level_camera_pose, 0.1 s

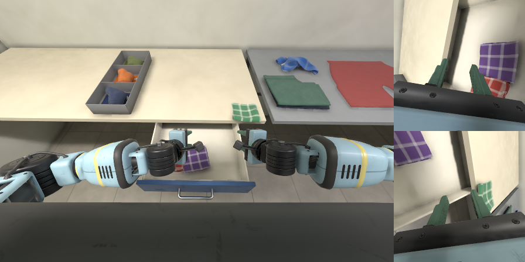R 175 487 315, -22 66 72, -1 -74 68, 45. L -32 484 313, 29 64 71, 0 74 -67, 45. Base. Head 0 54. Camera 1352, 0 81 59, 100 0 0
R544622329478566572499426568045 L492621328529564571500574433045 B500500500 E500500

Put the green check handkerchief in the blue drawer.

R546622330479565573500425566045 L494621329530562572500576435045
